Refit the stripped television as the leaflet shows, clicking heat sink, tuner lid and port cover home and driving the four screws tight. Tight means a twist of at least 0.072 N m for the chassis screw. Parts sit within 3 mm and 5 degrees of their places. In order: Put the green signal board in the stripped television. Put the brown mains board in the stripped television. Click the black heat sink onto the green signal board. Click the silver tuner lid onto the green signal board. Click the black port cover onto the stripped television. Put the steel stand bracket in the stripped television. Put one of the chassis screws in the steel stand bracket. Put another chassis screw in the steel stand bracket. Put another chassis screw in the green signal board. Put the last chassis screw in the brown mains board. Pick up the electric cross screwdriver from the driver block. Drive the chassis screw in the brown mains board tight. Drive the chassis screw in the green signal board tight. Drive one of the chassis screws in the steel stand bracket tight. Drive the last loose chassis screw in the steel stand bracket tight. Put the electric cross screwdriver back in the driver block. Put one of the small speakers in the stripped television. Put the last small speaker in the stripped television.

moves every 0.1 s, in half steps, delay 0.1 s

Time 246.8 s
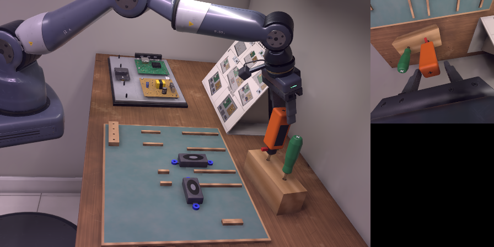C529 R579601470534593513467499594061e476543481

R424488509494506515500
R407518513495508518500
R403538514495508520493
R405550513495508520500
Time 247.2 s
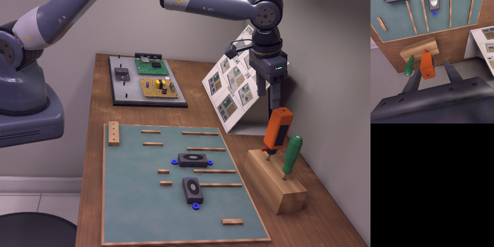C529 R563600472524597508472499596061e466529485

R407556513495508520500
R412558509495508518500
R414562510495506518500
R420568511497506518500
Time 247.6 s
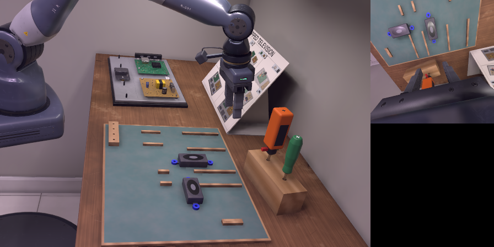C529 R543613475511599503478500598054e459523487

R428574510498506516500
R446584508498504512500
R465592505499502508500
R482594501499502504500
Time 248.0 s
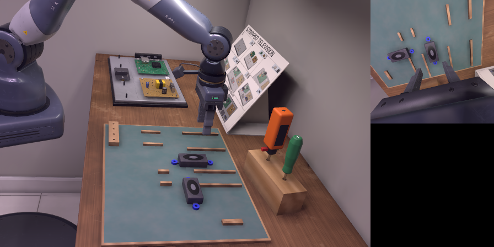C529 R529630476501600501482499598054e461525487

R494586501
R498564500
R498536500
R498516500
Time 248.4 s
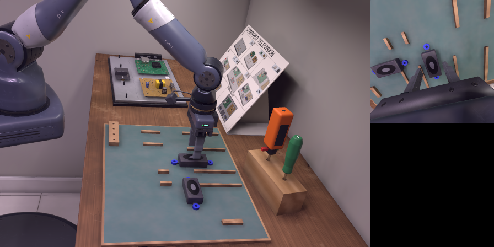C529 R528647476499600501482499598054e467531486

hold
R500498500
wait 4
R500500500
hold
hold
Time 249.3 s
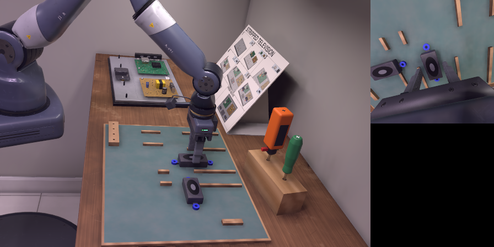C529 R528648476500600501482499598054e468531486

hold
R498510500
R498518500
R498520500
R498516500
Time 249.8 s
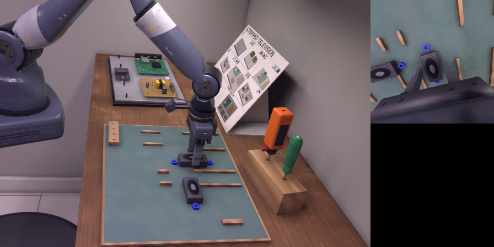C529 R528652476499600501482499598054e469533486

R498508500
hold
hold
R498498500500500500460
R500498500500500500460
